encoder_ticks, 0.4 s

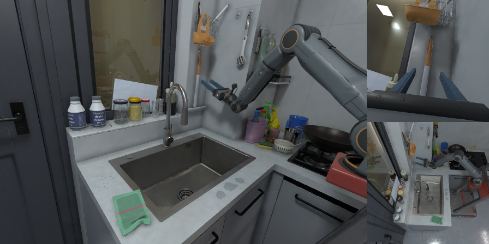R joints 22 47 99 159 80 12, 849 -229 608, 93 0 37, 0 -100 1, 80. Torso joints 668. Camera 104 686 720, 68 -66 -33, -68 -73 8
2301,2582,3169,3857,2953,2186,80,668

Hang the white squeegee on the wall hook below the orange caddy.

2311,2571,3221,3849,2994,2177,80,668
